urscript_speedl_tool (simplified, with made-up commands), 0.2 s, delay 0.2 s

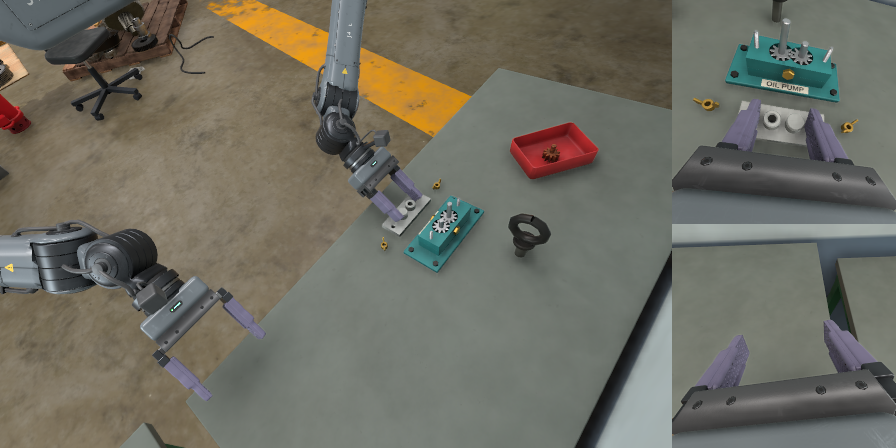R -254 502 157, 59 62 -52, -58 -12 -80, 94. L 25 618 493, 61 58 -54, -67 0 -75, 56. Base. Camera 1456, -16 79 59, 98 20 0

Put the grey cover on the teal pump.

right: speedl(in_tool([0.000, 0.000, 0.000, 0.00, 0.00, 0.00]), a=5)
right: rq_move(0)
left: speedl(in_tool([0.027, 0.001, -0.014, 0.00, 0.00, 0.00]), a=5)
left: rq_move(147)
set_base([0.000, 0.000, 0.00])
